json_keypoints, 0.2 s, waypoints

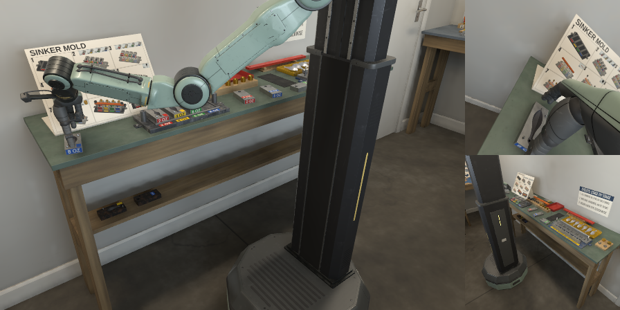R 644 -436 909, -1 -2 -100, -23 -97 2, 115, tips 19 -13 147, 31 124 150, 8 126 150, -13 48 80. Base. Camera 844 719 1420, -51 -71 -49, -81 59 -1
{"arm": {"points": [645.3, -434.0, 1028.7, 660.0, -370.4, 907.4, 628.8, -501.9, 910.0], "thumb": [19.1, -13.1, 147.1], "index": [30.6, 123.7, 149.7], "middle": [8.4, 126.2, 149.8], "ring": [-13.3, 48.4, 79.7]}, "base": [0.0, 0.0, 0.000]}

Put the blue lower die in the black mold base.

{"arm": {"points": [643.7, -435.9, 1002.7, 659.2, -372.1, 881.6, 627.2, -503.5, 883.8], "thumb": [19.3, -14.0, 147.2], "index": [30.8, 125.8, 148.9], "middle": [8.4, 126.0, 149.9], "ring": [-13.3, 48.4, 79.8]}, "base": [1.0, 0.0, 0.000]}
